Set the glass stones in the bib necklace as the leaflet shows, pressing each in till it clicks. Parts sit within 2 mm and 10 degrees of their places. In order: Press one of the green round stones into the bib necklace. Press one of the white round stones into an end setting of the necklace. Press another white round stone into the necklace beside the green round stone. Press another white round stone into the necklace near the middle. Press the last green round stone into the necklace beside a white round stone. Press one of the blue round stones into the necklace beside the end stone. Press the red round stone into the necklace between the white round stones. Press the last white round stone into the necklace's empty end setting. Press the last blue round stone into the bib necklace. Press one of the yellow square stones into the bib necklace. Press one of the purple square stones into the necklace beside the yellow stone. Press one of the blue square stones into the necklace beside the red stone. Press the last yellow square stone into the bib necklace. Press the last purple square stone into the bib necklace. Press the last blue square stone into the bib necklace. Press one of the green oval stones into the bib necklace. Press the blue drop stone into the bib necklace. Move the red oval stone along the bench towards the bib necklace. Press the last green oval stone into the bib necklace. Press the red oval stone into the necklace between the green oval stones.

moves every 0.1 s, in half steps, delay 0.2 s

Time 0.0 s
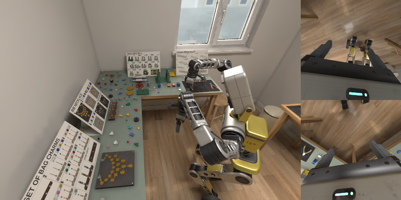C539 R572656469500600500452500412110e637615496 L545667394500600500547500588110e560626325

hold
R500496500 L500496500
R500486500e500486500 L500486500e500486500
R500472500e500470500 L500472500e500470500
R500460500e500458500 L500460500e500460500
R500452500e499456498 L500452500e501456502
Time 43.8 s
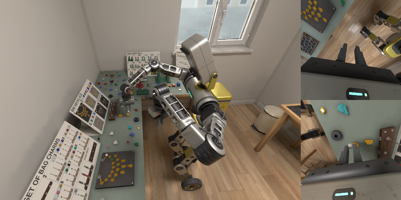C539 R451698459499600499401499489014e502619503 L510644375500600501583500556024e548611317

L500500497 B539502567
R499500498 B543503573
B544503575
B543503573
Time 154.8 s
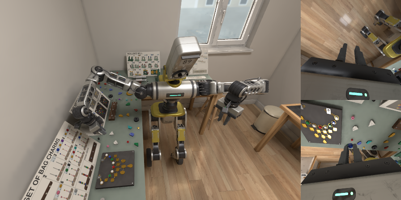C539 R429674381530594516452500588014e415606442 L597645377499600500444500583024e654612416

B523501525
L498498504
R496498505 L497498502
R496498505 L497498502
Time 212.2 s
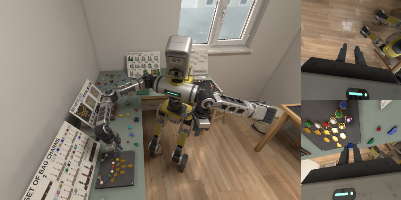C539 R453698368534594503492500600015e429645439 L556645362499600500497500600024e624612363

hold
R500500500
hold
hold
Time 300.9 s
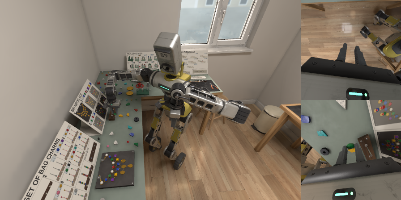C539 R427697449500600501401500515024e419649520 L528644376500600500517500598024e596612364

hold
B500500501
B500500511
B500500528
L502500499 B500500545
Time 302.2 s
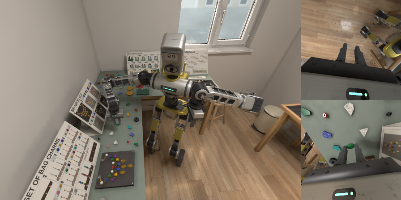C539 R436698423500600501400500491024e412650490 L552644376499600500494500600024e621612380

L500500500
hold
hold
R527500496
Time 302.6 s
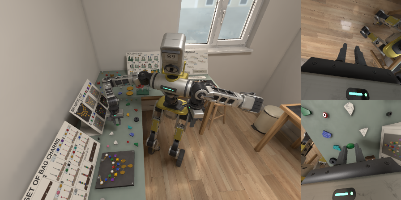C539 R436698423500600500400500491024e412650491 L552644376499600500494500600024e621612380

R555500488
R574500459
R575498427
R553498396
R526500378
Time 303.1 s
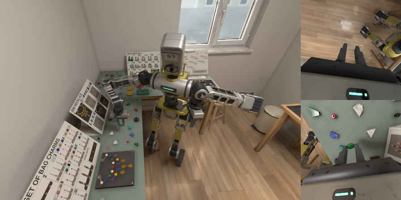C539 R446698420500600500400500491024e413653483 L552644376499600500494500600024e621612380

R507500369
R502500368
R499504368
R499510371
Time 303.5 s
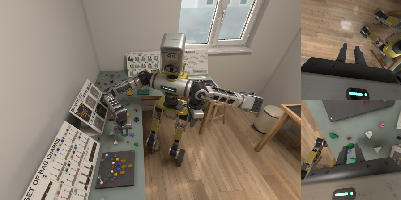C539 R453698395501600501400501491024e420657458 L552644376499600500494500600024e621612380

R500532390
R498552415
R495560452
R494552482
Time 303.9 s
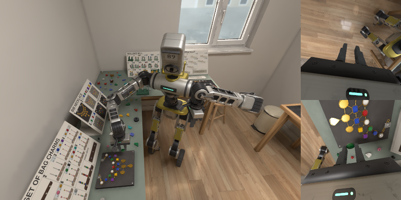C539 R454701369501600501400501491024e434654438 L552644376499600500494500600024e621612380

R496534498
hold
hold
hold
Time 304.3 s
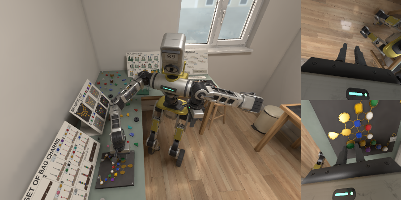C539 R454711363500600500400500491024e439657434 L552644376499600500494500600024e621612380

hold
hold
hold
R498500501
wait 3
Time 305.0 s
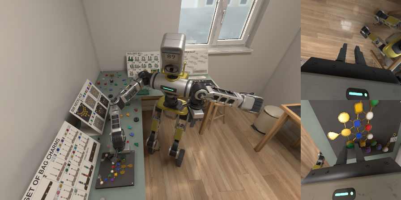C539 R453711363500600500400500491024e439658434 L552644376499600500494500600024e621612380

R502506499498502501500
R503512498
R503514498
R502512499
R500514500
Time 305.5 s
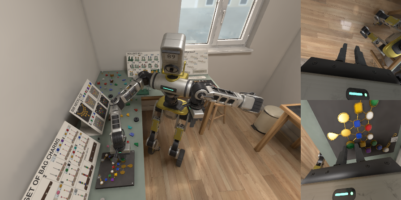C539 R453713363500600499400500492024e439658434 L552644376499600500494500600024e621612380

R499518498
R499524498
R500532500
R500534500
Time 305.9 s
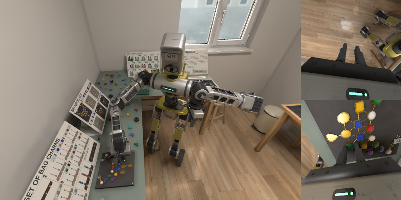C539 R454715363500600499400500492024e440659434 L552644376499600500494500600024e621612380

R500528500
R500516500
R500502500
R500500500
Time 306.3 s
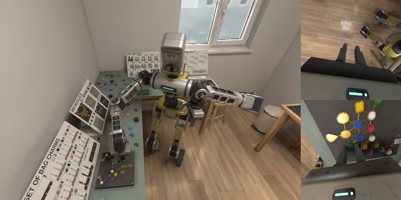C539 R454716363500600499400500492024e440659434 L552644376499600500494500600024e621612380

hold
hold
hold
R502500499500500500510
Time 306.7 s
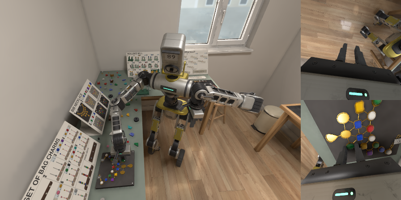C539 R454716363500600499400500492024e440659434 L552645376499600500494500600024e621612380

hold
hold
hold
R498496501
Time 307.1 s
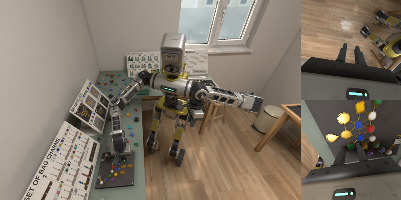C539 R454716363500600499400500492034e440659434 L552644376499600500494500600024e621612380

R498476501500498500500
R497452502500494500500
R490426514500482500500
R482414533500468500500
R465430562503462500500
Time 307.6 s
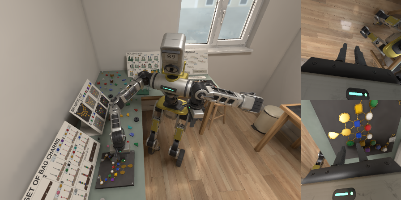C539 R453709363500600499401500488034e439657434 L552644376499600500494500600024e621612380

R452456584506462501500
R447474597507464500500
R450480602507464503500
R456484607507462503500
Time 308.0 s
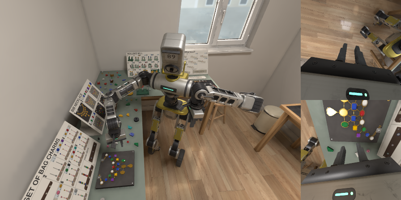C539 R445696377499600501407499463034e428652443 L552644376499600500494500600024e621612380

R460484610507462503500
R467484612507462503500
R476484611508462504500
R482484606508466504500
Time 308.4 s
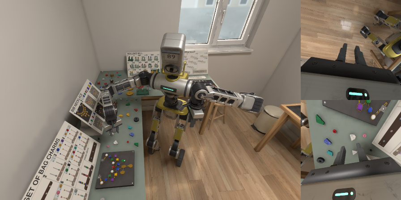C539 R436692400496600504421499439034e417650462 L552644376499600500494499600024e621612380

R485486596505468504500
R490488576504474502500
R494492553504482502500
R498496528503492500500
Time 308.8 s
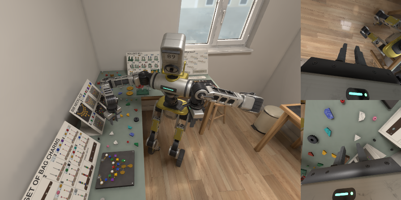C539 R432688421491599506438499421034e412646482 L552644376499600500494499600024e621612380

hold
hold
hold
hold
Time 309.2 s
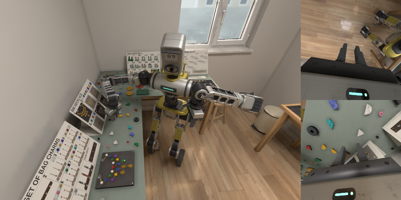C539 R432687426490599507443500418034e411645489 L552644376499600500494500600024e621612380

hold
B499500495
B497500488
B495500479
B493500471
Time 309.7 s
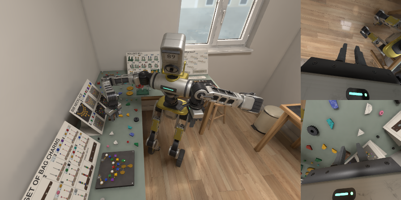C539 R432687427490599507442500419034e412645489 L551645376499600500495500600024e620612379

B491500462
L498500501 B489501454
R500500503 L498500501 B487501447
B486501440
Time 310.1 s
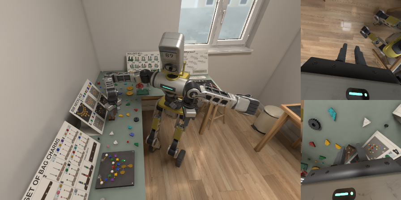C539 R429687441491599508435500424034e414645502 L543645378499600501504500600024e614612376

B485501434
B484501429
L500500500 B482501425
B481501421
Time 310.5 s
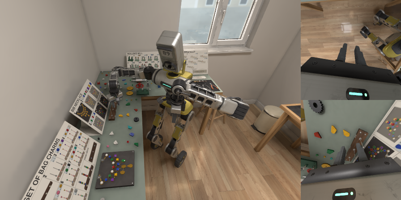C539 R428687467493599509422500437034e424645529 L528645385500600501522500597024e598612370

R500500503 B481501418
B481502416
B480502416
L500500500 B480502416
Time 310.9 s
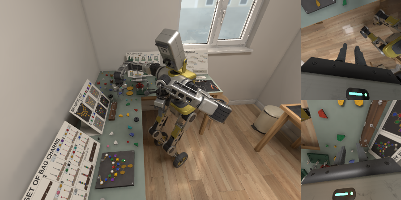C539 R433687501495599511410500457034e444645561 L512645397500600501545500590024e576612366

B480501417
B481501418
B482501421
B483501425
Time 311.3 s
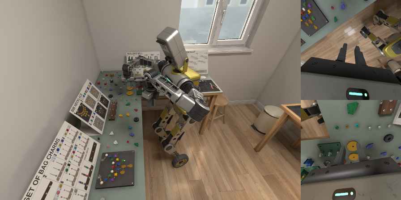C539 R447687534498599512402500481034e472645590 L498645414500600501565499576024e553612368

B483501430
B484501435
B486501442
R499500498 B488501448
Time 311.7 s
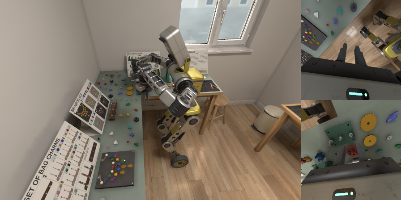C539 R466687559500599512400500503034e504645609 L489645431500600501580499560024e532612374

B490501456
R499500498 B492500463
L500500497 B493500472
B495500480
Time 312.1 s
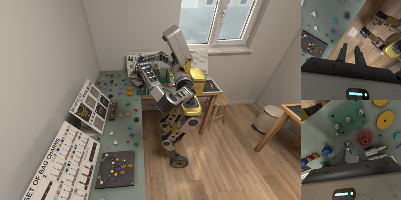C539 R481687573502599511402500517034e528645617 L486644443500600501588500547024e519612382

R499500498 B497500489
B502500499
L500500500 B512500513
B526501529
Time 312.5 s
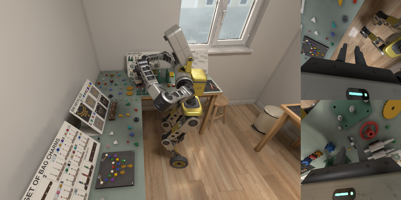C539 R487687578503599511403500523034e538645620 L485644447500600501590500543024e514612385

R496502498 L496502498 B539501545
R495502496 B550502557
L499502498 B557503565
B562504570
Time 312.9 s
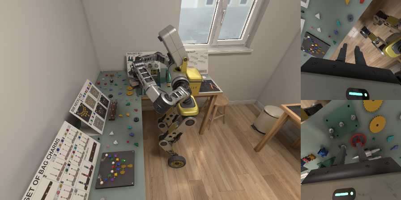C539 R467687569501599512401500513034e519645617 L478644439500600501586500551024e513612381

R499500498500498500500 L500500497 B562504571
B559504567
B552503560
B542503549
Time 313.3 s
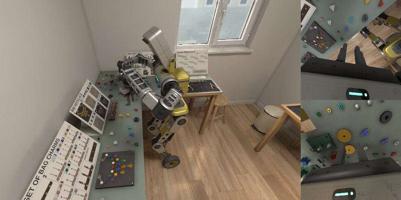C539 R428687544499599512400500492034e469645602 L466645420500600501573500568024e512612370

L501500502 B530502535
R504498502 B516501519
hold
R503498505 L501498504
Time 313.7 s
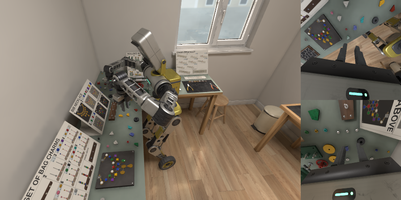C539 R406687524498599512402500479034e436645585 L460645406500600501564499577024e513612362

R502500503500502500500
hold
R499500498500500500500
hold
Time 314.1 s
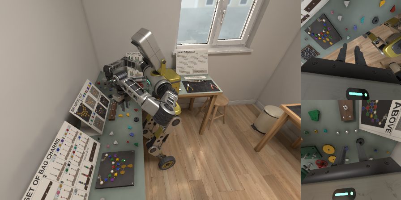C539 R407687525498599512402500479034e434645584 L460644406500600501564500577024e513612362

hold
hold
R484504519500500500495
R463508541
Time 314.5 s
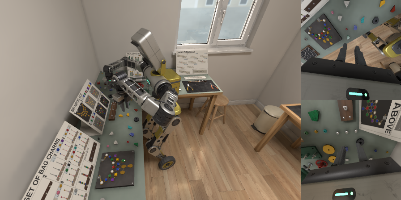C539 R407687525498599512402500479034e434645584 L460645406500600501564500577024e513612362

R440512565500500503500
R425514581
R419516590500500503500
R417518591
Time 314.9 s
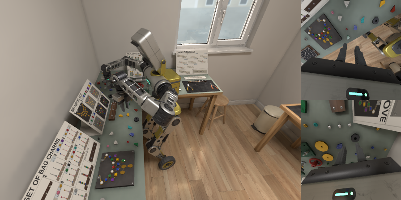C539 R397689534497599511402499479029e437644587 L460645406500600501564500577024e513612362

R417518591500500503500
R415516590
R416516589501500504500
R416518589
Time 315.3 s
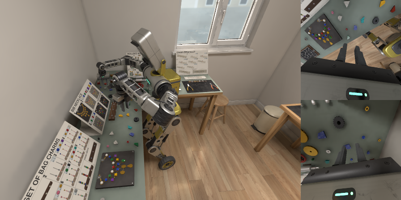C539 R380693554496599511402498479029e440644590 L460644406500600501564500577024e513612362

R416518589500500503500
R420522587
R430538574
R445554557
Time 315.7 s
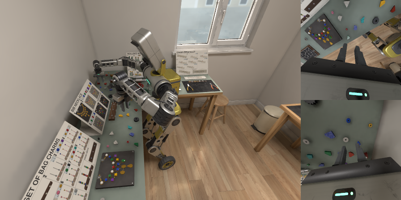C539 R362697573495599510402497479029e436646586 L460644406500600501564500577024e513612362

R468556530
R487548509
R496530498
hold
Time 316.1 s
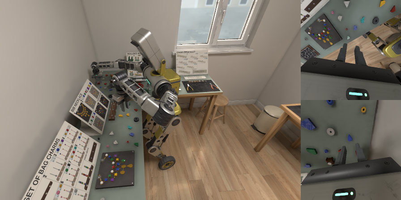C539 R353707583495599511402497479029e428648576 L460645406500600501564500577024e513612362

hold
hold
R504488499500502500510
R509476499500506500500
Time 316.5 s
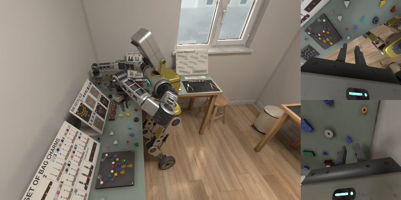C539 R353709583494599511402497479029e428650575 L460644406500600501564500577024e513612362

R510480497494528499500
R508492497492552499500
R507498495489566498500
R507498495490568500500
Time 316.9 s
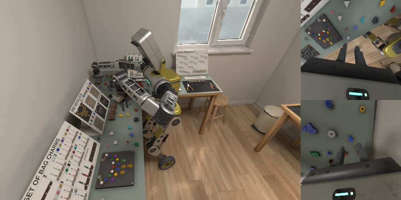C539 R354706583496599509400497493039e429649577 L460644406500600501564500577024e513612362

R509498496490568500500
R508500497490568503500
R506500498491568504500
R505502497491568504500
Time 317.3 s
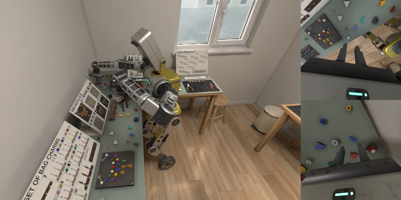C539 R356706582499600503409498542039e428649576 L460645406500600501564500577024e513612362

R505502497492568506500
R503502498493568507500
R503502500493570507500
R500504500493566507500
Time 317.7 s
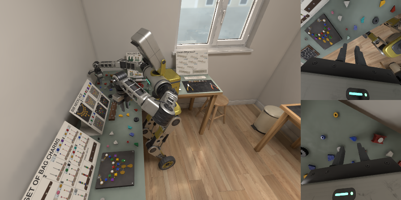C539 R357706581495600498440499580039e431650580 L460645406500600501564500577024e513612362

R491510501497548507500
R484514502498530504500
R481514501
R484510502500504500500
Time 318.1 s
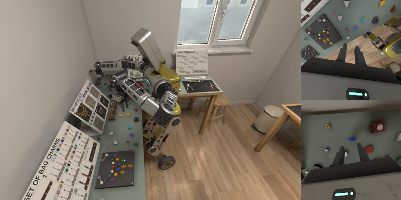C539 R356708581489599498477500597039e435650584 L460644406500600501564500577024e513612362

hold
hold
hold
R507496500500500500490
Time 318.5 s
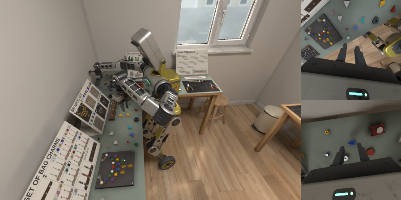C539 R353709582489599498481500598039e432651580 L460645406500600501564500577024e513612362

R514492500500504500500
R517488500500520500500
R516488498500538500500
R507492500500554500500
R500496503500564500500
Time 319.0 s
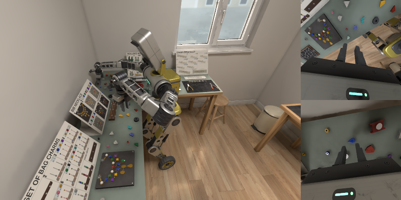C539 R356708582488599498487500599029e434651583 L460644406500600501564500577024e513612362

R492500503500568500500
R490504503500568500500
R490504503500568500500
R491504504500568500500
